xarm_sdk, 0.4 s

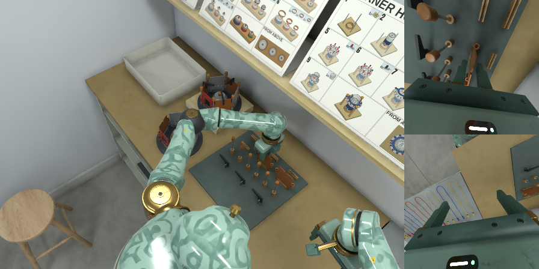R 402 -89 323, 0 0 -100, 0 100 0, 110. L 540 356 84, -1 0 -100, 98 18 -1, 23. Base. Camera 21 -150 1169, 25 53 -81, 90 -45 -1
right.set_servo_cartesian([402.0, -88.6, 322.9, 180.0, -0.2, 180.0])
right.set_gripper_position(850)
left.set_servo_cartesian([540.1, 356.2, 84.4, -179.6, -0.1, 100.7])
left.set_gripper_position(178)
base.move(0.0, 0.0, 0.0)

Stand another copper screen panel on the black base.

right.set_servo_cartesian([402.1, -88.7, 322.9, 180.0, -0.2, 180.0])
left.set_servo_cartesian([540.8, 356.4, 68.4, -179.7, -0.1, 100.6])
base.move(0.1, -0.1, 0.0)
